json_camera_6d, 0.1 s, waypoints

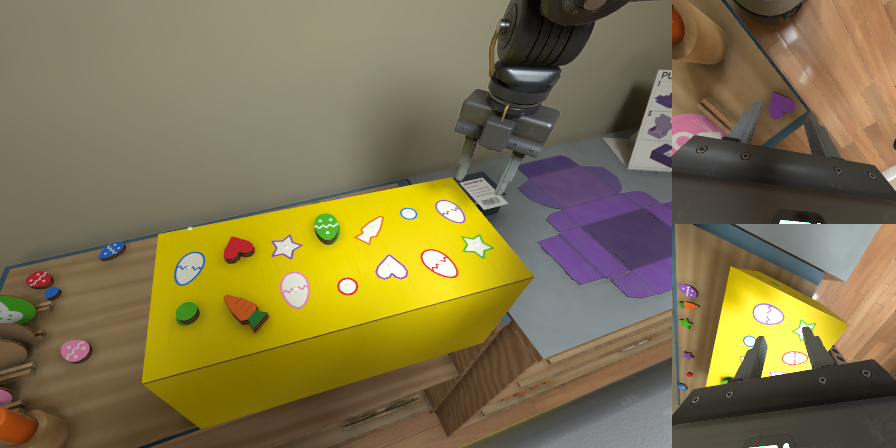R 226 -71 510, 0 68 73, 81 43 -40, 50. L -617 378 467, 14 74 65, -55 61 -57, 60. Base. Head -18 47. Camera 673, 0 -68 -73
{"right": {"position": [0.226, -0.071, 0.510], "rotation": [0.586, -0.592, 0.554, 0.810, 0.426, -0.403], "gripper": 0.050}, "left": {"position": [-0.617, 0.378, 0.467], "rotation": [0.822, 0.279, -0.497, -0.552, 0.607, -0.571], "gripper": 0.060}, "base": [0.000, 0.000, 0.000], "head": [-0.316, 0.817]}

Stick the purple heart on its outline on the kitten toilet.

{"right": {"position": [0.225, -0.071, 0.510], "rotation": [0.586, -0.591, 0.554, 0.810, 0.425, -0.403], "gripper": 0.050}, "left": {"position": [-0.617, 0.404, 0.496], "rotation": [0.825, 0.276, -0.494, -0.547, 0.610, -0.573], "gripper": 0.060}, "base": [0.000, 0.000, 0.001], "head": [-0.316, 0.817]}
